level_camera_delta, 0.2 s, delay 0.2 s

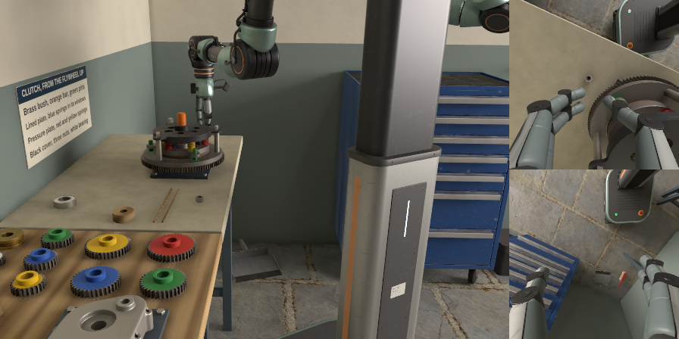R 420 228 1573, 0 100 0, -88 0 -48, 126, tips 0 -75 146, 12 74 147, -12 74 147. L -150 353 1449, 0 100 0, 30 0 -95, 26, tips 0 22 145, 12 -21 147, -12 -21 146. Base. Camera 455, 0 32 95, 100 -1 0

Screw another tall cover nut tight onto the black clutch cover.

R500500500t500500500i500500500m500500500 L507557516500441501499t500500500i500501500m500501499
